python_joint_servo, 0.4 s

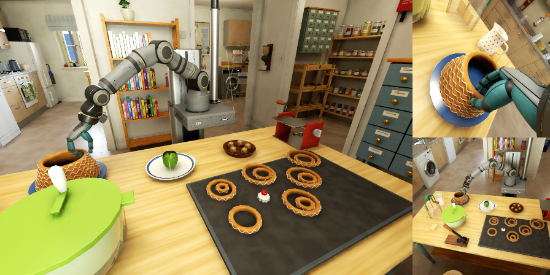R joints 63 51 -5 73 -9 27 23, 294 -539 103, -2 10 -99, 17 -98 -10, 19, tips 13 24 104, 18 55 105, 4 55 105. Torso joints 582. Base. Camera 1023 -360 433, -84 36 -41, 39 92 -1
arm.servo_j([1.091, 0.884, -0.084, 1.268, -0.163, 0.473, 0.399])
arm.gripper.move(0.019)
arm.move_thumb(0.013, 0.024, 0.104)
arm.move_index(0.018, 0.055, 0.105)
arm.move_middle(0.004, 0.055, 0.105)
torso.move(0.582)
base.move(0.000, 0.000, 0.000)

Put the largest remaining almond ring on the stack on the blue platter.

arm.servo_j([1.093, 0.838, -0.072, 1.297, -0.162, 0.488, 0.379])
arm.gripper.move(0.021)
arm.move_thumb(0.013, 0.023, 0.104)
arm.move_index(0.017, 0.056, 0.105)
arm.move_middle(0.004, 0.056, 0.105)
